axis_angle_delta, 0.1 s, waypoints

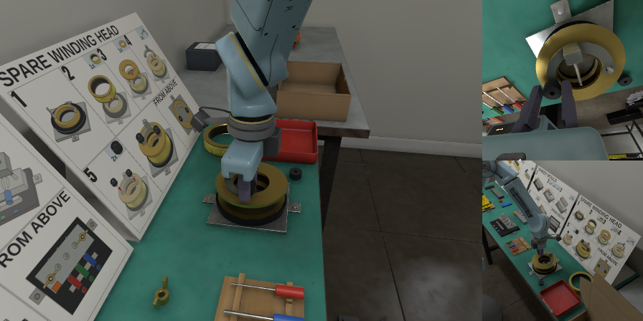R 421 -286 855, 0 1 -100, -13 -99 -1, 31. Camera 370 122 1171, 13 -82 -56, -99 -16 -1

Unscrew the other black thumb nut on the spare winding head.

position: -0.2 0.1 0.0; rotation: 0.01 0.00 -1.00 7.8
